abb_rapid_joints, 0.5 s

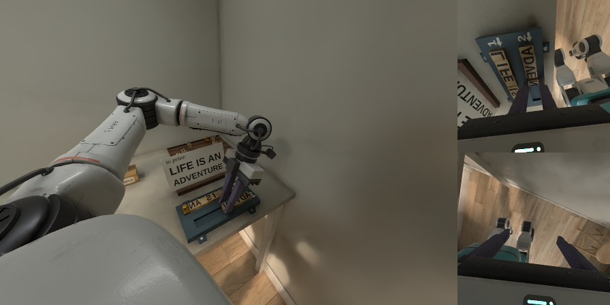R joints 135 51 -94 128 -48 97 -101, 273 -182 226, 0 0 -100, 0 -100 0, 128. L joints 104 55 -110 106 -69 99 -145, 347 292 45, -40 7 -91, -24 -97 3, 27. Torso joints 244. Base. Head 45 34. Camera 132 63 452, 58 59 -56, 71 -70 0
T_ROB_R: MoveAbsJ [135.1,51.0,-94.2,128.1,-48.4,96.7,-101.4], vmax, fine, tool0;
T_ROB_R: g_MoveTo 128.0;
T_ROB_L: MoveAbsJ [104.3,54.7,-109.6,105.5,-69.3,99.2,-145.1], vmax, fine, tool0;
T_ROB_L: g_MoveTo 27.0;
Set_torso [243.9];
Set_base [0.0,0.0,0.0];
Set_head [45.3,33.8];

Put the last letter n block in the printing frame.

T_ROB_R: MoveAbsJ [135.1,51.0,-94.2,128.0,-48.4,96.7,-101.4], vmax, fine, tool0;
T_ROB_L: MoveAbsJ [102.9,55.3,-109.0,102.8,-68.1,98.5,-149.0], vmax, fine, tool0;
T_ROB_L: g_MoveTo 0.0;
Set_base [0.1,-0.1,0.0];
Set_head [45.2,33.8];
